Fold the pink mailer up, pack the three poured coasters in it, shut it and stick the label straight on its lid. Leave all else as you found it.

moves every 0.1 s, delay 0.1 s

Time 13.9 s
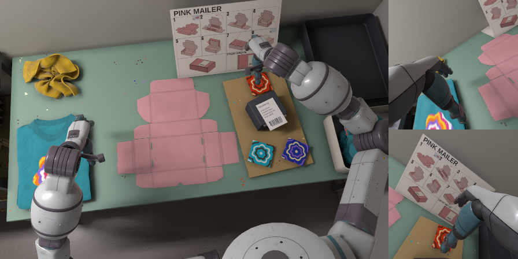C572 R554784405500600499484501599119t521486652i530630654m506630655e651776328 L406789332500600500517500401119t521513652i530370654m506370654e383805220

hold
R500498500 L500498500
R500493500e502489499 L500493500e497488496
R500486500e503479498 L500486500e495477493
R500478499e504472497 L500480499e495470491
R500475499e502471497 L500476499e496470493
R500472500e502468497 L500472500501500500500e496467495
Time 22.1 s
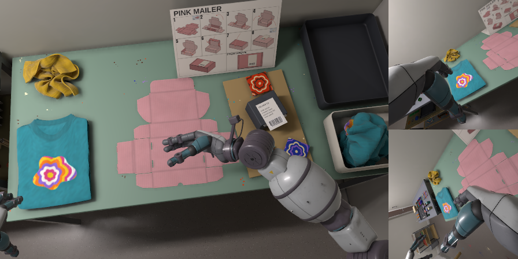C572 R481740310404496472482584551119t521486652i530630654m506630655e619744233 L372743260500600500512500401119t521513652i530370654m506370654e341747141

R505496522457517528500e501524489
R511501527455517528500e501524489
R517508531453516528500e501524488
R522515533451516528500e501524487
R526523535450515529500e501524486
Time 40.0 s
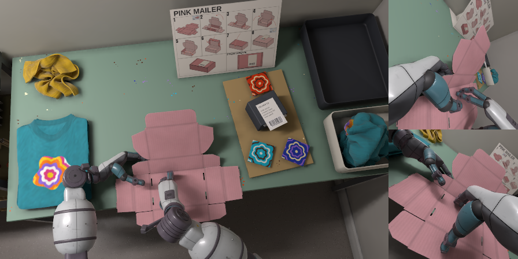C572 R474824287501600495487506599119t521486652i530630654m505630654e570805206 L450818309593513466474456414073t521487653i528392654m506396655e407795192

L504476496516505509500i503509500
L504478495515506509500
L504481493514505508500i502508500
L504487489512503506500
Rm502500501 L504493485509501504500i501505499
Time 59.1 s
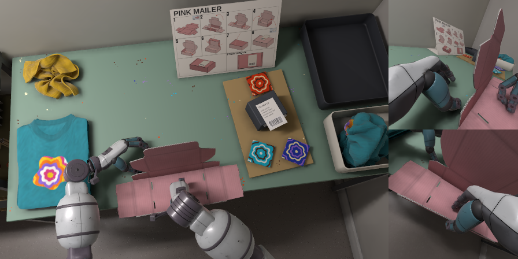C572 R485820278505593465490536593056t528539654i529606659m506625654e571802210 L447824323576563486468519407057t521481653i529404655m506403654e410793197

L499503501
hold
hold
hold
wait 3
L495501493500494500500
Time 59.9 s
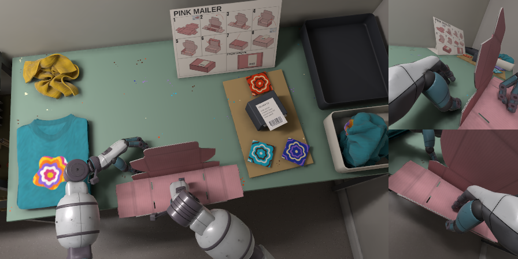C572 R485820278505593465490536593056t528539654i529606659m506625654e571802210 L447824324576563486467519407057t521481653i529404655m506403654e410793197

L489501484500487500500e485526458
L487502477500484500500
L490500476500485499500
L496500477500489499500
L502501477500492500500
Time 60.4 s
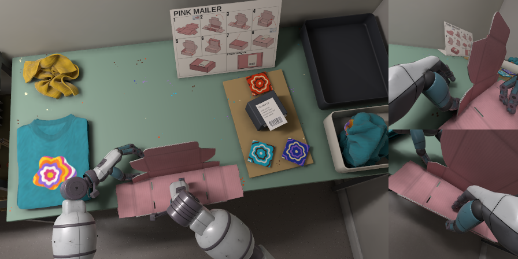C572 R485820278505593464490536593056t528539654i529606659m506625654e571802210 L442824316577563501486519403057t521480653i529404655m506403654e405803179

L509501478500494500500
L513501479500494499500t500503501
L517501484500495499500
L520501489498495498500
L522501496495497496500t500503500
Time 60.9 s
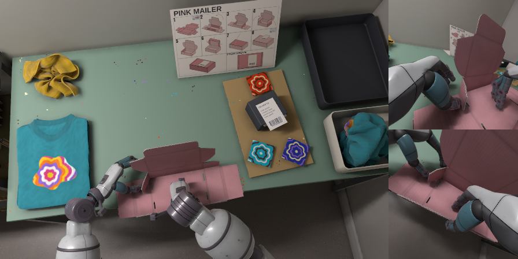C572 R485820278505593464490536593056t528539654i529606659m506624654e571802210 L446823306577563511498519402056t521480653i529404655m506403654e404811163

L520501502492499494500
L513501504494500496500t501503500
hold
L501501500t502501500
hold
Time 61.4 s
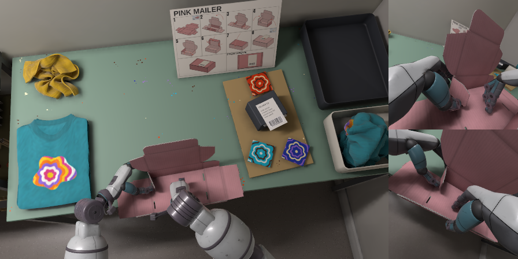C572 R485820278505593464490536593056t528539654i529606659m506624654e571802210 L454823305580559508502511401058t520482653i529404655m506403654e407812163

hold
L501501499499500499500t501499500i500502500m500501500
L501501498t501494500i500506500m500505500
L502501498498500498500t500491500i500509500m500508500
L503501499497500498500t500489500i500510500m500510500
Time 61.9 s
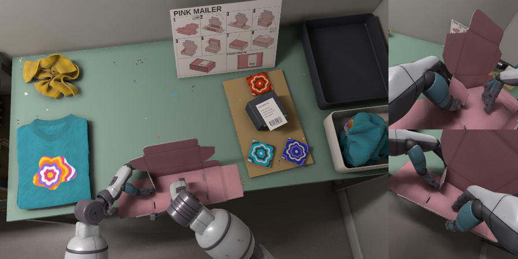C572 R485820278505593464490536593056t528539654i529606659m506624654e571802210 L455823305581559507502510401054t521480653i529406655m506405654e407813162

L504502501496500497500t500489500i500511500m500511500
L505502502496500497500t501489499i500501499m500511500
L506502502495500497500t501501499m500510500
L506501502494500497500t501493498i500508498m500500499
L505500504494500496500t502484496i500516497m500500498
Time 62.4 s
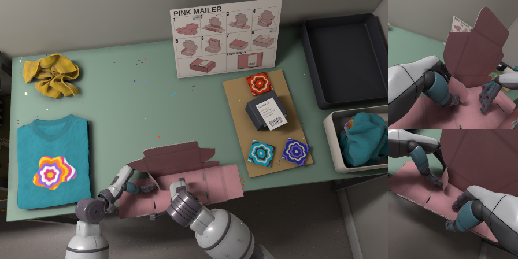C572 R485820278505593464490536593056t528539654i529606659m506624654e571802210 L457823304583555504502504400031t521468653i529413654m506421654e408812164

L506500504494501495500t503475493i500519495m501503497
L505500504494500495500
L504500504494500496500t502486496i500513497m500505499
L503498504495500497500t501492498m500504500
L503498503497500498500t501491498i500510498m500504500
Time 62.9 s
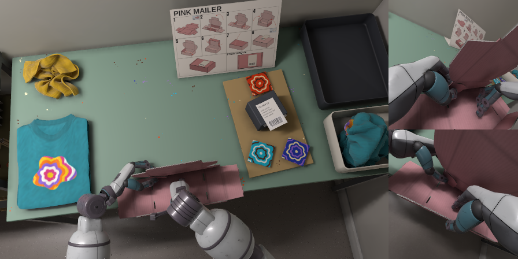C572 R485820278505593464490536593056t528539654i529606659m506624654e571802210 L459823306587549498502493400004t522451649i529429651m506425651e409811167

L503499503498500498500t501488496i500512496m500505499
L503499502t502486496i500512496m500505499
Lt502487496
R500508497 Lt501489497i500511497
Lt501492498i500509498m500504500
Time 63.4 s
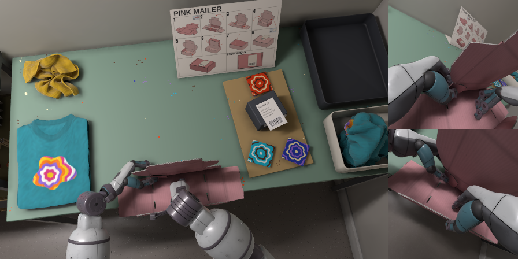C572 R485820278505593464490536593055t528539654i529606659m505623654e571802210 L459823307589546497502489401002t521452650i529430653m506428652e409811169

Lt501495499i500507498m500502500
Lt500498500i501504499m500501500
Lt500501500i501502499
Lt500503501i501500500m500499500
Lt501504501i500499500
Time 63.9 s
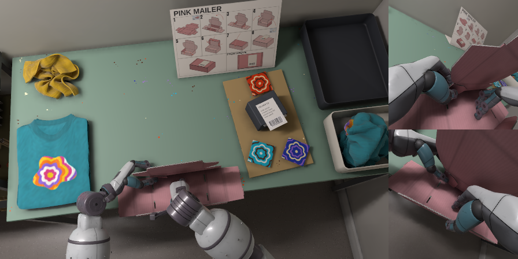C572 R485820278505593464490536593055t528539654i529606659m505623654e571802210 L459823307589546497502489401004t521454651i530431653m506428653e409811169

Lt501504501i500498501m500498501
Lt501502501i500500501m500500501
Lt501500500
hold
Lt501500500
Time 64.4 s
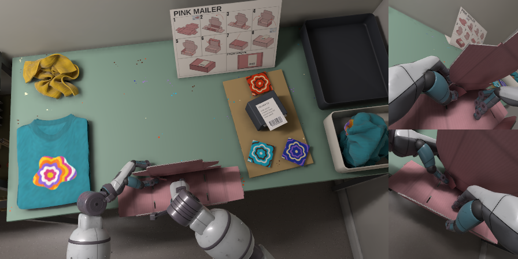C572 R485820278505593464490536593055t528539654i529606659m505623654e571802210 L460822307589546497502490401010t521459653i530429655m506427654e409811169

Li500500499
hold
Lt501500500m500499500
hold
L500501499t500500501m500500501
L499501498501500501500t500501500m500501500
L498502497503500502500i500499500m500500499
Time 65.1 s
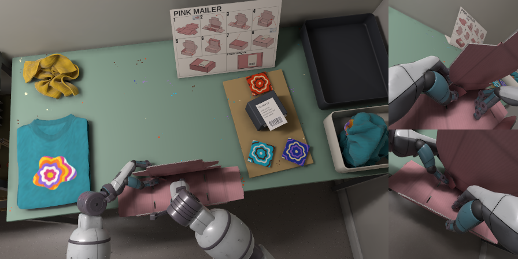C572 R485820278505593464490536593055t528539654i529606659m505623654e571802210 L460822306589546497502490401012t521459653i530428654m506426654e409811169

L498502496504500503500m500499499
L497503495506500504500t500501500i500499500
L495503495507500505500t500503500i500499500m500498500
L493503495507500506500t500507500i500493499m500494499
L491503495507500506500t501510500i499490499m500490499
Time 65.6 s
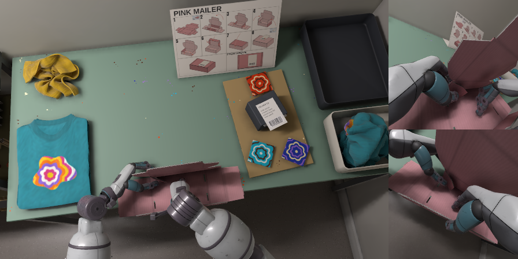C572 R485820278505593464490536593055t528539654i529606659m505623654e571802210 L459823305586552501502499400019t521461653i531423655m506422655e408812165

L490502496508500506500t501512500i499486499m500487499
L489501496509500506500t500512500i499485499m500489500
L487501497510499507500t500511500i500490500m500491500
L484501497509499507500t500511501i500492501m500492501
L480496498506500504500t500511501i500493501m500491501
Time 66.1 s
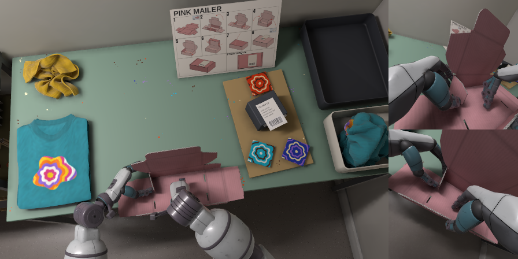C572 R485820278505593464490536593055t528539654i529606659m505623654e571802210 L453824302579560510502514401053t521478653i529403654m506406654e406813159

L476492497t500512500i500491500m500490500
L472489491499500500500t500512500i500490500m500489500
L472489481496500499500t500511500i500490500m500489500
L478492467492501497500t500511500i500490500m500489500
L484496455488501496500t500510500i500490500m500489500
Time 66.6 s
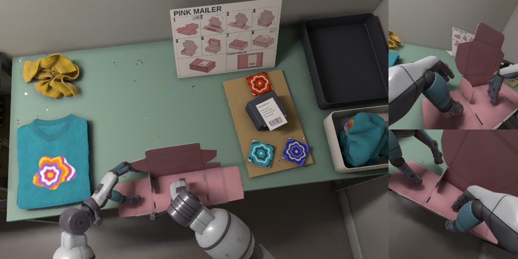C572 R485820278505593464490537593055t528539654i529606659m505622654e571802210 L441819298577563512502517402087t521496654i530389655m506389655e398811154

L489499448486501496500t500510499i500490500m500490500
L490499447486501495500t500510498m500490499
L492500446487501495500i500495500m500491500
L495501446488501496500i500495499
L500502445492498498500i500496499
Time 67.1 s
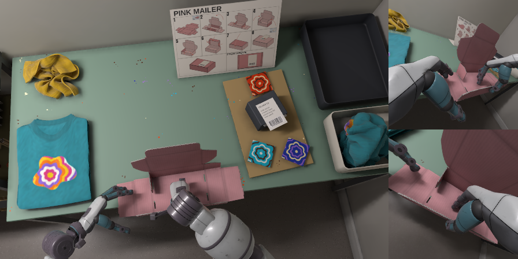C572 R485820278505593464490537593055t528539654i529606659m505623654e571802210 L435817272581558499501496400118t521512652i530375655m506372654e387809134

L505504446496496500500e498498443
L514506452499495501500e507502445
L522505465501494502500
L527505484500495503500
L527503502500497503500
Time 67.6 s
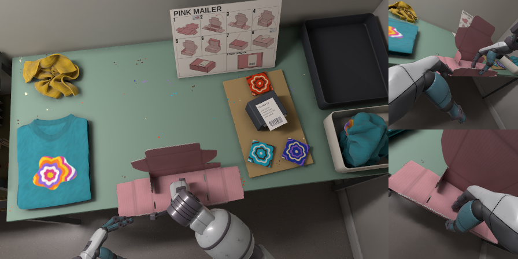C572 R485820278504593464490537593055t528539654i529606659m505623654e571802210 L439819246581559502510490401119t521513652i530371654m506370655e387808108

L518502518499500502500
L507501526500502501500
L500500530500505500500
L500500531500508500500
L506499531500509500500i500498499
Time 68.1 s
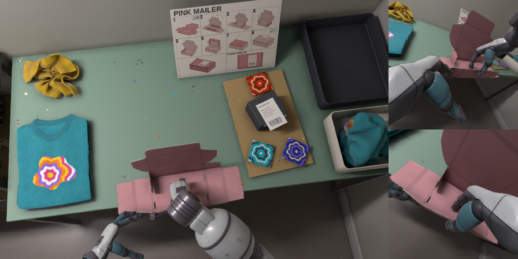C572 R485820278505593464490537593055t528539654i529606659m505623654e571802210 L447820254579561501509490401119t521513652i530372654m506370655e389811116

L513500528500510500500
L521500520500511500500i501496499
L526500511500511500500i501494498
L526501499500510500500i501494498
L521502492500509500500
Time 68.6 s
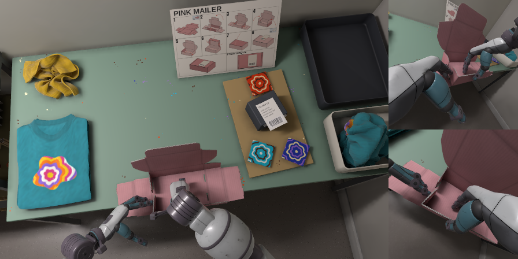C572 R485820278505593464490537593055t528539654i529606659m505623654e571802210 L454819265578561486491490401119t521513652i530371654m506370655e389810136

L512501492500506500500
hold
Li501501500
hold
hold
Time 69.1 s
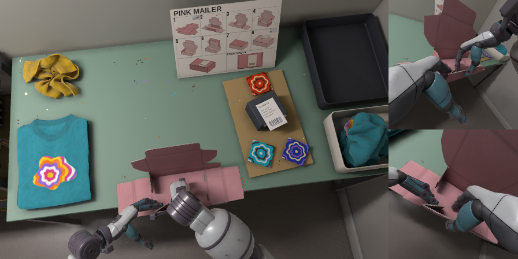C572 R485820278505593464490537593055t528539654i529606659m505623654e571802210 L460819262577561480482490402119t521514652i530368653m506370655e390810138

Li501502501
Li501503501
hold
hold
Li500503501
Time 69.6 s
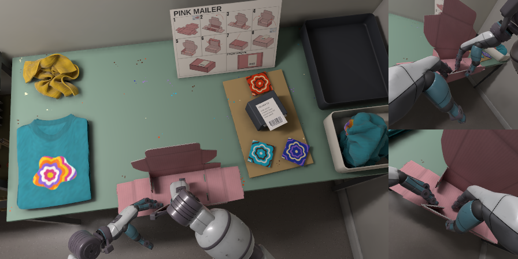C572 R485820278505593464490537593055t528539654i529606659m505623654e571802210 L460819262577561480482490402119t521514652i531369653m506370655e390810138

Li500504501
hold
hold
Li499502501
Li499504501
Li499506501
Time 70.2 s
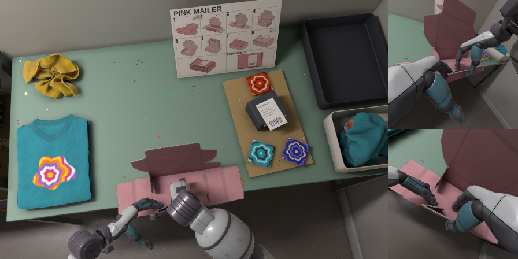C572 R485820278505593464490537593055t528539654i529606659m505623654e571802210 L460819262577561480482490402119t521514652i530371653m506370655e390810138

Li499508502
hold
Li500506502
Li500506501
Li500506501
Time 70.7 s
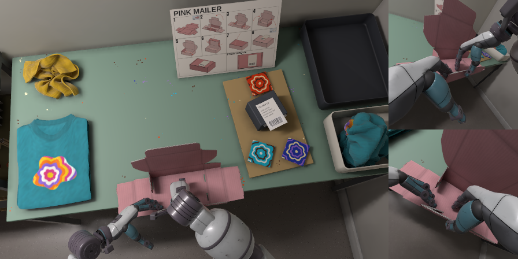C572 R485820278505593464490537593055t528539654i529606659m505623654e571802210 L460819262577561480482490402119t521513652i530378655m506370655e390810138

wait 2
Li499505501
L495501503500498500500i499506501
L487500509500494500500
L478500509500490500500i500505501e500502491
L471500502500488500500i500503501e498502480
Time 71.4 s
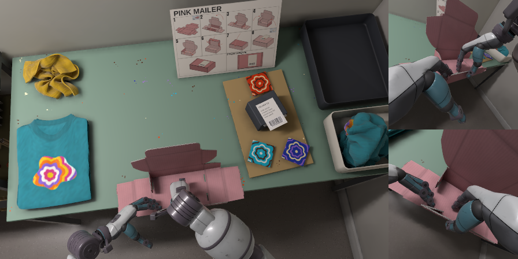C572 R485820278505593464490537593056t528538654i529606659m505623654e571802210 L458819263577561483486490402117t521513652i529383656m506370655e390810138

L466501492499487496500i500491499
L460500486499487491500i501486497
L457501479500487488500i501488497
L457503472502488487500
L462504468502490488500
